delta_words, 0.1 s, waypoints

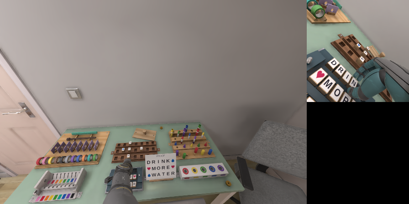R -154 681 307, 0 100 0, -7 0 100, 26, tips 12 20 105, 17 58 105, 3 59 105. Base. Camera 724, 0 53 85, 100 0 0

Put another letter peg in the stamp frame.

R left 1 up 14 away 7 ccw 1 open 1t500499500i500500500m500500500 B500500500
